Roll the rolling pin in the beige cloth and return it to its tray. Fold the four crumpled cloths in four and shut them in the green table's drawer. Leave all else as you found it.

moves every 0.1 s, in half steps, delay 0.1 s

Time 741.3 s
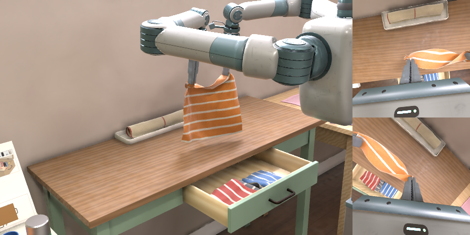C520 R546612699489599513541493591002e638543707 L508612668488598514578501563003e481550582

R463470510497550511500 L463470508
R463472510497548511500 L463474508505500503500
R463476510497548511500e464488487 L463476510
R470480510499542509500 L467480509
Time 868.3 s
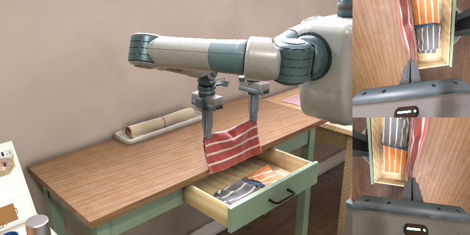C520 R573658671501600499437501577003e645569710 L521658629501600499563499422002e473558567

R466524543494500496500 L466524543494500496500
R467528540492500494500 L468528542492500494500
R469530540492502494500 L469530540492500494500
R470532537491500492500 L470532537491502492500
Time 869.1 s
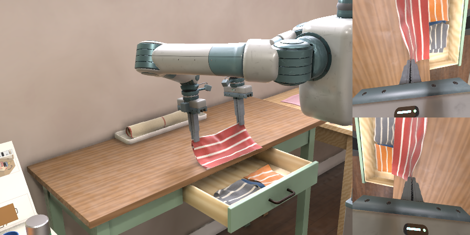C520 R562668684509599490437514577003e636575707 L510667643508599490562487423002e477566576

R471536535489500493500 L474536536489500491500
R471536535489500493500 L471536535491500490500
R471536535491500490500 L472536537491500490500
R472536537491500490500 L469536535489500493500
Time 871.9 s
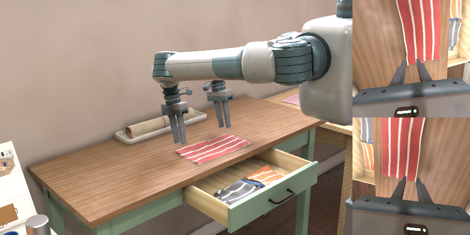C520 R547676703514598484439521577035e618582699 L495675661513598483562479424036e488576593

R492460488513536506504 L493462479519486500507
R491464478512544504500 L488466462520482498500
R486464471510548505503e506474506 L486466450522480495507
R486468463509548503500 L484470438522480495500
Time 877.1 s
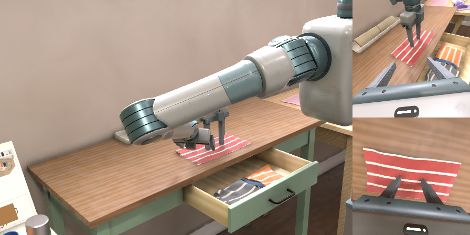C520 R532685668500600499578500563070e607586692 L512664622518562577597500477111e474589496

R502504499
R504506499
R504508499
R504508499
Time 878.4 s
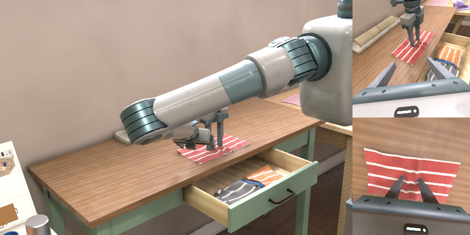C520 R532687668500600500578500563054e607587691 L512664622518562577597500477111e474589497

hold
R504504499500500500492
hold
hold
hold
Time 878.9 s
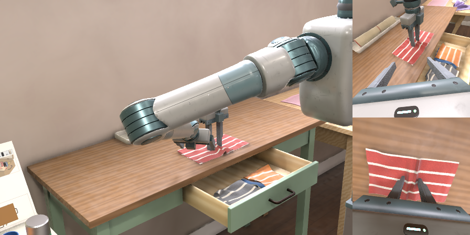C520 R532687668500600500578500563046e607587691 L512664622518562577597500477111e474589496

R504506499500500500492
hold
R504504499
hold
R504504501500500500492
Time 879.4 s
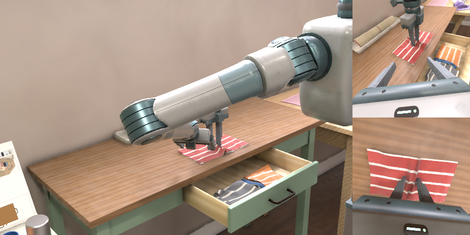C520 R531687668500600500578500563038e607587691 L512664622518562577597500477111e474589496

hold
hold
hold
R504506499500500500492
hold
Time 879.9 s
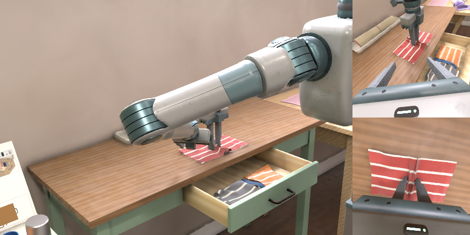C520 R532687668500600500578500563023e607587691 L512664622518562577597500477111e474589496

R504504499
hold
R504506499500498500492
hold
R506504498
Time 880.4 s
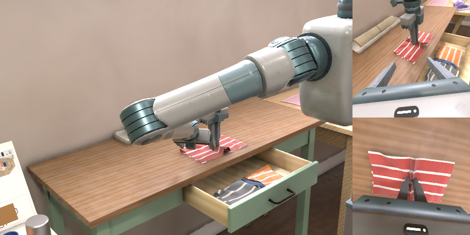C520 R531687668500600500578500563016e607587691 L512664622518562577597500477111e474589497

hold
R504504499500500500493
R504506499
hold
R504504499
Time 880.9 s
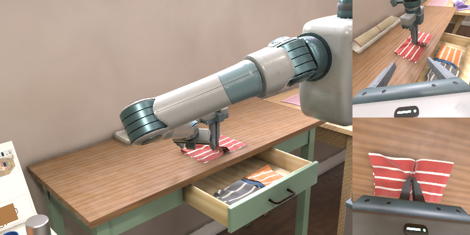C520 R532687668500600500578500563008e607587691 L512664622518562577597500477111e474589497

hold
hold
R504506499
hold
R504504499
hold
hold
R504506499
hold
R504504499
hold
hold
R504506499
hold
R504504499
hold
hold
R504506499
hold
hold
R504504499
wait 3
R504506499
hold
R504504499
hold
hold
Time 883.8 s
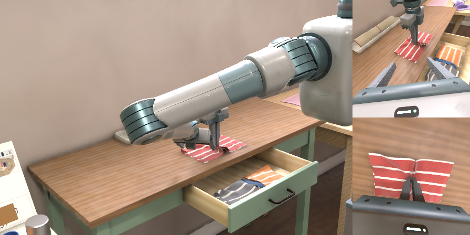C520 R531687668500600500577500563008e607587691 L512664622518562577597500477111e474589496

R504506499
hold
hold
R504504499
hold
hold
hold
R504506499
hold
R504504499
hold
hold
R504506499
hold
hold
R504504499
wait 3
R504506499
hold
R504504499
hold
hold
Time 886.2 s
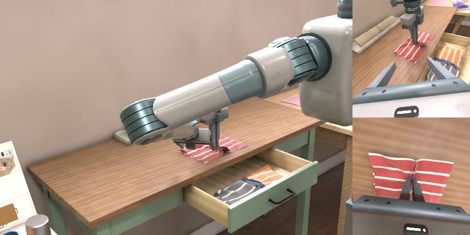C520 R531687668500600500578500563008e607588691 L512664622518562577597500477111e474589496

R504506499
hold
hold
R504504499
hold
hold
hold
R504502499
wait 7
R504496499
R506488498
R506474498
R504462499500500500495
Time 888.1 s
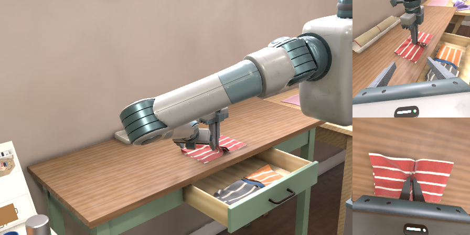C520 R532686668500600500577500563008e607587692 L512664622518562577597500477111e474589496

R504456499
R504456499
R504462499
R504468499
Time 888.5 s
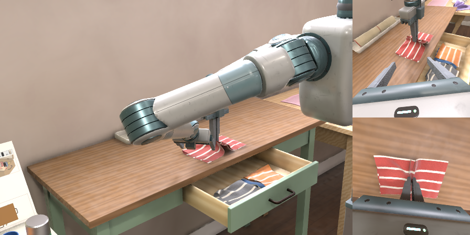C520 R532680668500600500578500563006e608584693 L512664622518562577597500477111e474589496

hold
hold
hold
hold
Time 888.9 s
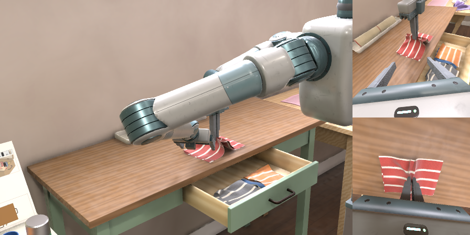C520 R532677668500600500577500563006e608582694 L512664622518562577597500477111e474589496

R502490499 L490496495498504501500
R502482499 L477492489498510501500
R502476499 L466488486498512501500
R502474499 L465486484498514501500e486440509
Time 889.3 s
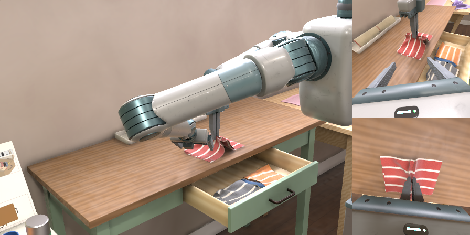C520 R532675668500600500577500563006e608581694 L510663621520562575597500474111e473586497

R504476499 L466486486498512501500
R504476499 L468486487496512501500
R504478499e499484503 L467486488497512503500e485428526
R502478499499502503500 L465488488497510503500e489446518
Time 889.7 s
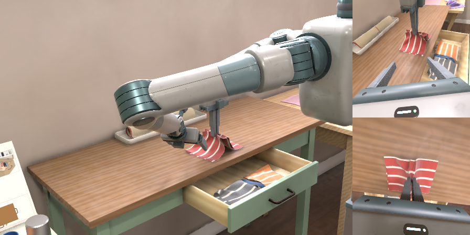C520 R532672668500600500577500563006e609579694 L504661618525563573595500468111e471576497

R502480499 L469490489499510503500e496472508
R503482497 L474490492498508501500e502498493
R503482497500500500500 L479488492498510501500
R503482497 L480488490498510501500
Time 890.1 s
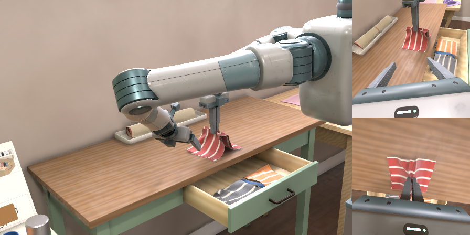C520 R532669668499600500578501563006e609577695 L498660617528565571593500463111e470569499

R501482497 L478486490498510501500
R501474497 L463484485498514501500
R503462495 L445478480496520501500
R502452493 L427474476494524502500
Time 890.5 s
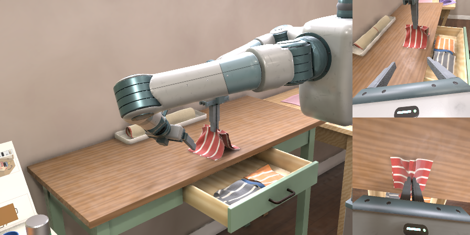C520 R532666667500600500578500563006e609575695 L493658615533566568590500457111e472572495

R501448489499500503500 L417470472494528502500
R499448485 L415470471495528504500
R499448479497500503500 L413468474495528504500
R498446473497500503500e498470501 L413468474495526504500
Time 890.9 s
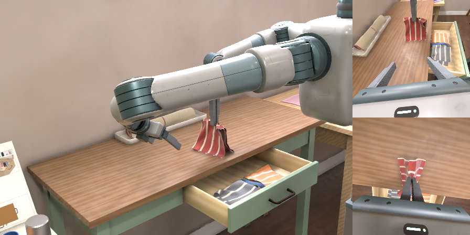C520 R531658666499600499578501563006e610571696 L480654610542568560583499444111e472573494

R498448467497500503500e491470497 L412468476494526502500
R496448463497500503500 L412468474494526502500e485498556
R495448459497500503500 L412468474494528502500e484496566
R496452461 L422470479495524504500e484490566
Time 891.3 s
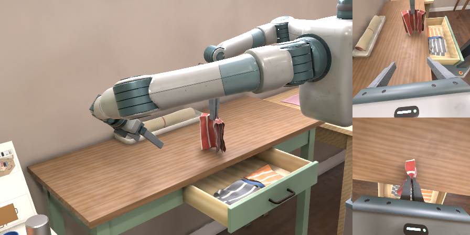C520 R530650661497600498578504563006e609566696 L465650606550570551573498432111e470573499

R498460467497500503500 L436476483495520504500
R501474477 L458484488497512503500
hold
hold
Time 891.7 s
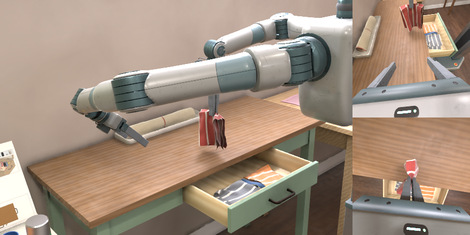C520 R529644656496600496578506563006e608562696 L454646604554572545566498425111e468572508

hold
hold
hold
hold
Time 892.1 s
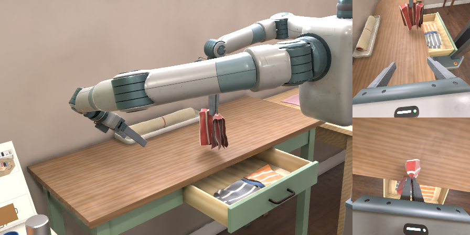C520 R530643655496600496578506563006e608562696 L454646603554572544565498424111e468572509

hold
L504498501
L505500503
hold
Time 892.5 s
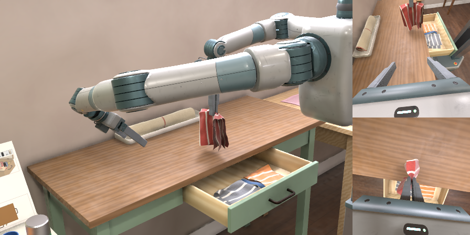C520 R529644655496600496578506563006e608562696 L454646603554572544565498424111e468572509

hold
hold
hold
hold
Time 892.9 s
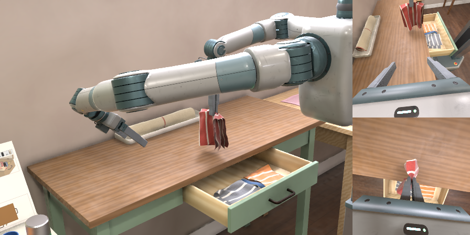C520 R529644655496600496578506563006e608562696 L454646604554572544565498424111e468572509

hold
hold
hold
hold
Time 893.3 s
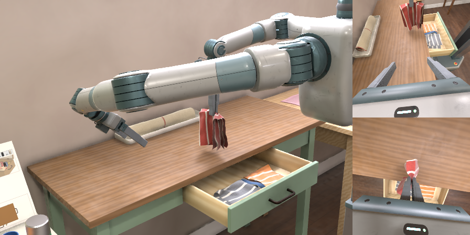C520 R529644655496600496578506563006e608562696 L454646604554572544565498424111e468572509

hold
hold
hold
hold
